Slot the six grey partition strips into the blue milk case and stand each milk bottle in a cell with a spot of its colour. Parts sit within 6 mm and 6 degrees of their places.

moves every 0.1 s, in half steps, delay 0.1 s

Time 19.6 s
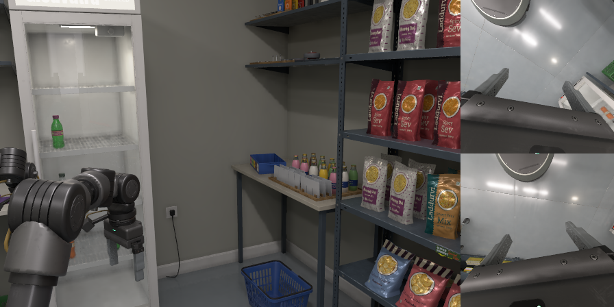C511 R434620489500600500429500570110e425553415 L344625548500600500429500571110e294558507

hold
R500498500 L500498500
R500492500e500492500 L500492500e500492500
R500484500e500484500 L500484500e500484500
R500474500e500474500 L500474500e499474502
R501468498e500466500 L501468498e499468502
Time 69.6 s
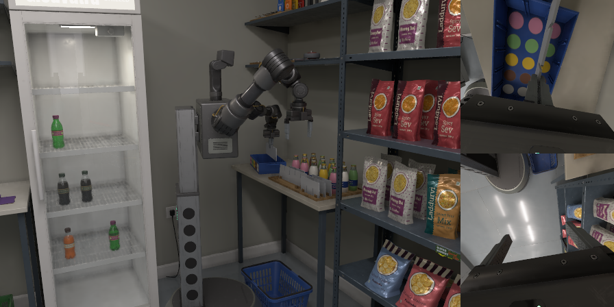C511 R580575720500600500591500542110e550492666 L574635980499599513599499514003e540560917

L482496497
L465496495499500502500e457468533
L453494491e419452555
L444494492e397456566
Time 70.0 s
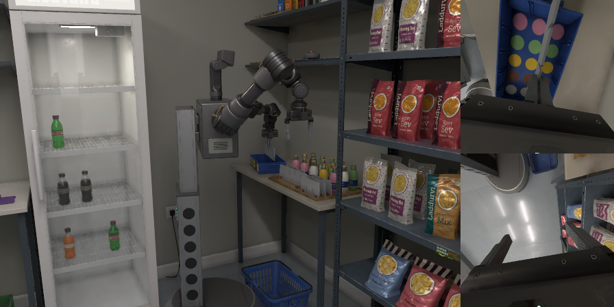C511 R580575720500600500591500542110e550492666 L568634980498599513599500514003e532554923

L445496491501500498500e394474557
L457500492
L475498494
hold
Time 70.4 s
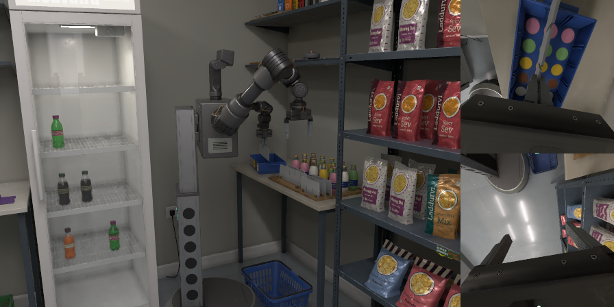C511 R580575720500600500591500542110e550492666 L560634979499599514599499514003e516551931

hold
hold
L497500500
hold
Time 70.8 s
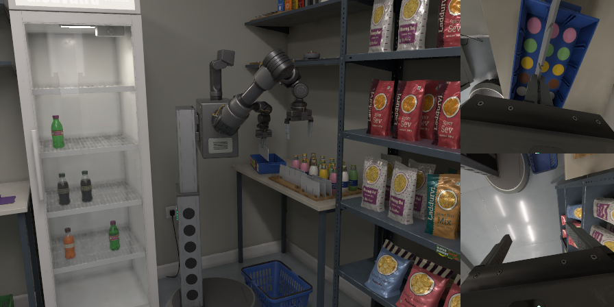C511 R580575720500600500591500542110e550492666 L560634978498599513599500514003e515551931

L497504500
L496510502
L496520502502500501500
L496526502
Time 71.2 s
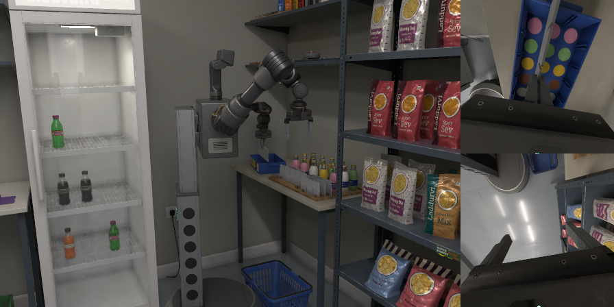C511 R580575720500600500591500542110e550492666 L559636979498599514599500514003e515552932

L500538500
L500550500
L498560499
L498564499
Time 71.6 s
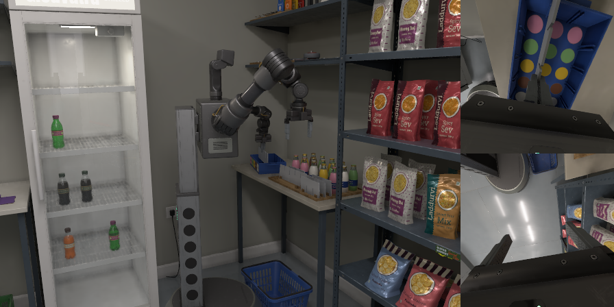C511 R580575720500600500591500542110e550492666 L559645979498599514599500514003e516557931

L498556499
L498540499
L498522499
hold
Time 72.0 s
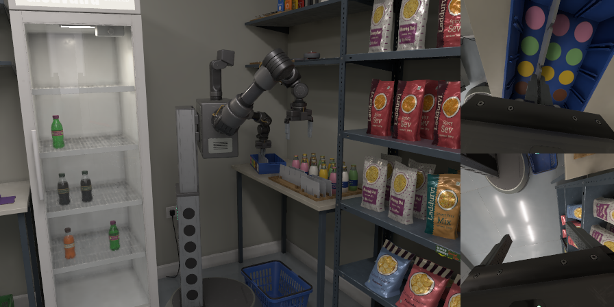C511 R580575720500600500591500542110e550492666 L559654979498599514599500514003e518562930

hold
hold
L497502500499500502527
hold
hold
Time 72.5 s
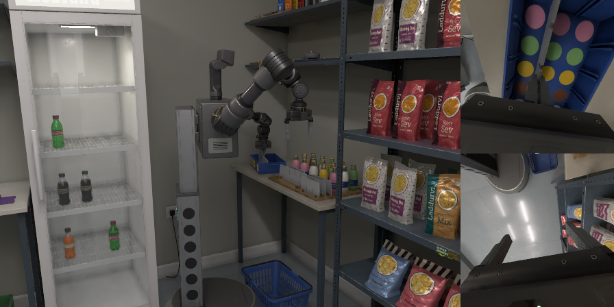C511 R580575720500600500591500542110e550492666 L559654979498599514599500514003e519563930

hold
hold
hold
L501494498
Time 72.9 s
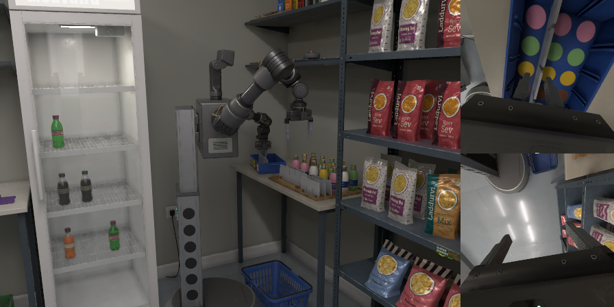C511 R580575720500600500591500542110e550492666 L558655979498599513599500514030e519563929

L501482498
L502462497
L508434479503498500500
L517414451504496501500
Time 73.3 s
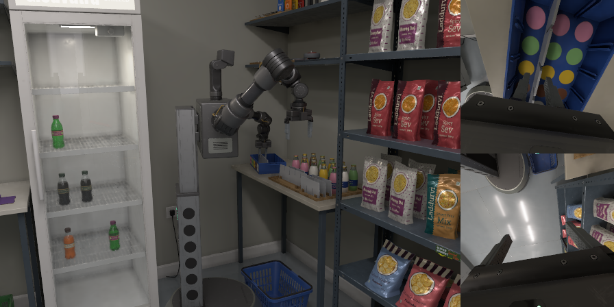C511 R580575720500600500591500542110e550492666 L559650978498599513599500514030e517558931

L531422412504494501500
L542446382506492502500e488462504
L549472361508490503500e519466491
L553490356508490503500e544464480
